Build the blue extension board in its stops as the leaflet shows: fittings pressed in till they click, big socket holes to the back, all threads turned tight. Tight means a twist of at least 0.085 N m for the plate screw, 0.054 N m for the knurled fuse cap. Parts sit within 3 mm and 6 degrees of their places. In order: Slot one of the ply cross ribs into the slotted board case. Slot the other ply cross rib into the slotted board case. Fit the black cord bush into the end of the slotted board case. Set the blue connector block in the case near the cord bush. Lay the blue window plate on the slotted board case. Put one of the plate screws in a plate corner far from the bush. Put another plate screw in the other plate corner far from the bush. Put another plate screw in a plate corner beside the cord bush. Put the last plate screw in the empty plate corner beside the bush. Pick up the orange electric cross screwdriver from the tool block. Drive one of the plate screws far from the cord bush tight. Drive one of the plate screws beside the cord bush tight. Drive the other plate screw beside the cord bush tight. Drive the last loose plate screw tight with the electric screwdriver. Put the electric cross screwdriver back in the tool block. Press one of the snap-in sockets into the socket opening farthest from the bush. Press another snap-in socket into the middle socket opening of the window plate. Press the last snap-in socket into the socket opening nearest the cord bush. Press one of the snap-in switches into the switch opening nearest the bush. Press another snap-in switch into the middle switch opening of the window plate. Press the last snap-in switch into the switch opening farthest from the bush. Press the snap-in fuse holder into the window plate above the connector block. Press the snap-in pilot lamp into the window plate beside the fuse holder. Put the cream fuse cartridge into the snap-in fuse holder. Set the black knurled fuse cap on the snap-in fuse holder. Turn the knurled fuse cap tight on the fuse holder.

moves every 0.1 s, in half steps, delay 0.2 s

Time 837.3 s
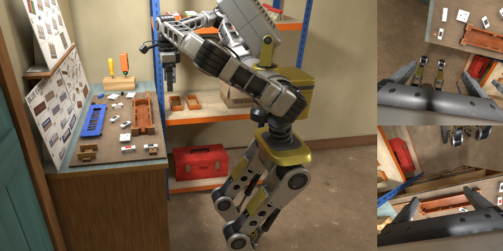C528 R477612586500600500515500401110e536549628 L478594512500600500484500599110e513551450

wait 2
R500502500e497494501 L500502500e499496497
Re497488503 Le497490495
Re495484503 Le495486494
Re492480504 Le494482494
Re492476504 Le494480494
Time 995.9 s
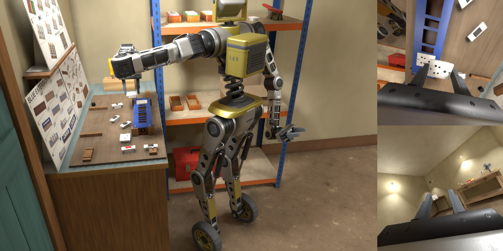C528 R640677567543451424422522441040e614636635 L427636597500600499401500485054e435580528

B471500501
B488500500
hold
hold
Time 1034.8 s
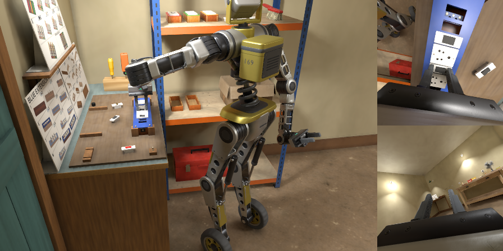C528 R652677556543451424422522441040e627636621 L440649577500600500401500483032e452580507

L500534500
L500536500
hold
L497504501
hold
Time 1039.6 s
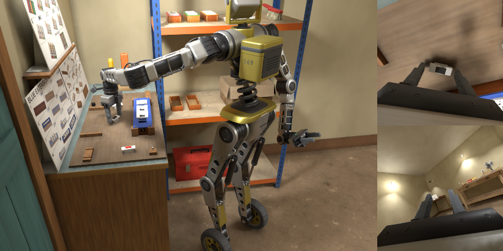C528 R652677556543451424422522441040e627636621 L407656569500600500537500593072e450585513

L500500500500500500460
L500500500500500500460
L500500500500500500490
L500500500500500500490
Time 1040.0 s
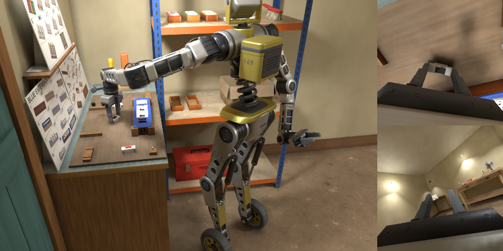C528 R652677556543451424422522441040e627636621 L407656569500600500537500593054e450585513

L500500500500500500490
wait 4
L500498500
L502494501
L508476507500496500500
L515460513500486500500
L519462519500462500500
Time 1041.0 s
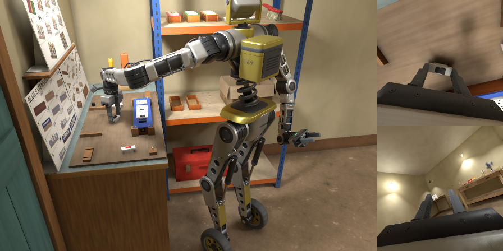C528 R652677556543451424422522441040e627636621 L408655569500600500536500593054e450584513

L523472522500438500500e498488499
L530474526500426500500
L534470532500422500500
L537470535500422500500
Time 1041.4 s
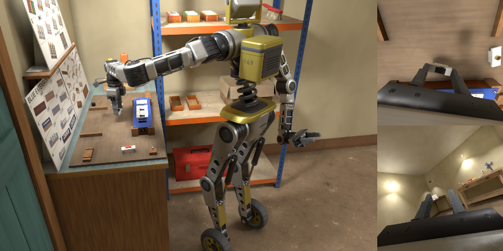C528 R652677556543451424422522441040e627636621 L412648573500600500504500600054e450582512

L535472534500422500500
L536476532498422499500
L536484532494424500500
L537492530490424499500
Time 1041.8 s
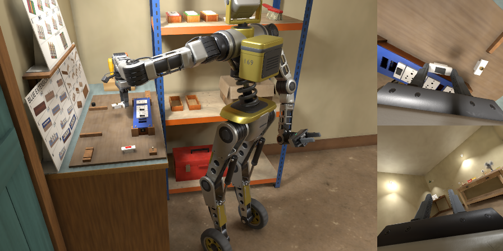C528 R652677556543451424422522441040e627636621 L420641580500600499448501586054e449582514

L539496531487424500500
L539498531485424500500
L539500531485424500500
L534500525486424498500
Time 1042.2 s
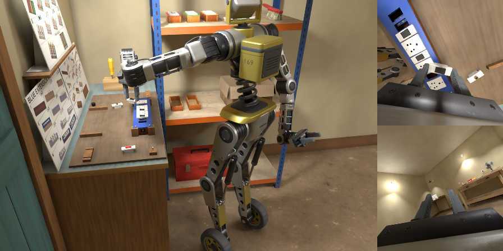C528 R652677556543451424422522441040e627636621 L428640587502600492411506544054e446585521

L527502521486428498500
L524516518490448499500
L522528517496472501500
L513526511
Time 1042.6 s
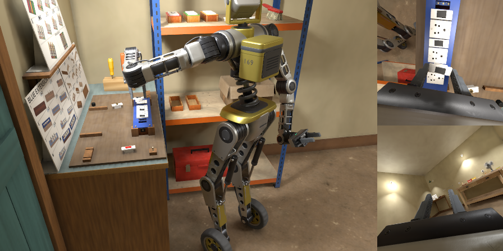C528 R652677556543451424422522441040e627636621 L435640593510598484401509492054e445589530

L503514503500498500500
L500506500
hold
L500500500500500500500
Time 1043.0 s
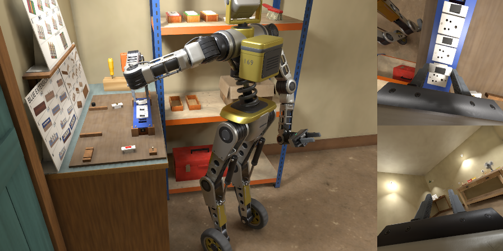C528 R652677556543451424422522441040e627636621 L437644594511598484402508484054e445592532

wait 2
L500504500
L500510500
L500510500
L497506501
L497502503
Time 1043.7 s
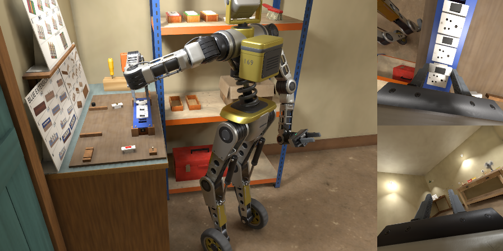C528 R652677556543451424422522441040e627636621 L437646594511598484402508484054e445592532

L495500503
L495500503505500504500
L498504499512500508500
L501506498517500512500
